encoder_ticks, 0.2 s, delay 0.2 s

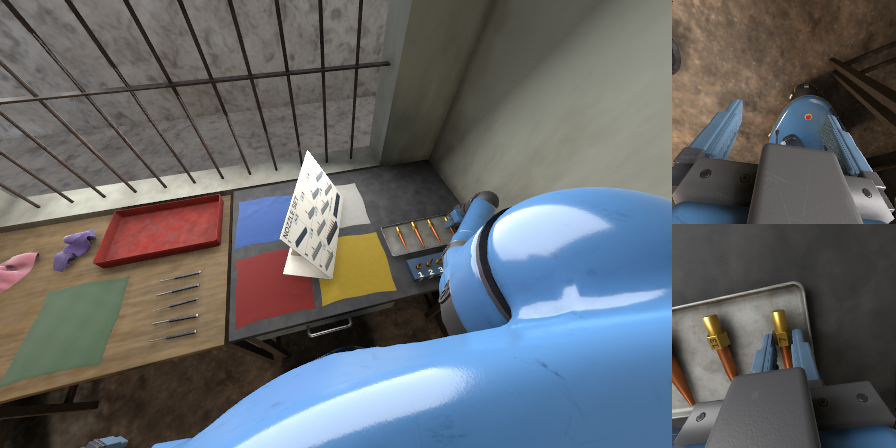R joints 61 37 48 13 -76 -52, 408 -720 865, 26 -4 -96, -20 -98 -1, 21. L joints 73 0 108 0 -108 -28, 180 550 883, 0 0 -100, 71 -71 0, 94. Torso joints 745. Base. Head -25 54. Camera 97 -31 1661, 53 -24 -81, -41 -91 0
2747,2475,2593,2191,1182,1458,21,2883,2045,3274,2046,823,1725,94,745,0,0,2048,1769,2665

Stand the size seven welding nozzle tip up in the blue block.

2768,2453,2704,2246,1093,1611,0,2882,2045,3274,2046,823,1725,94,745,0,0,2048,1769,2665
